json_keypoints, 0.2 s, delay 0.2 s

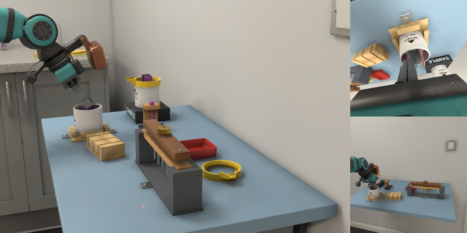R 554 151 937, 49 6 -87, -12 99 0, 1. Camera 580 -1063 1238, 17 95 -28, 98 -18 -1
{"arm": {"points": [495.3, 144.0, 1040.9, 555.6, 140.3, 936.7, 553.0, 161.3, 936.6]}}

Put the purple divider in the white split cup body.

{"arm": {"points": [495.8, 144.0, 1040.0, 556.4, 132.9, 935.5, 552.0, 168.7, 935.3]}}
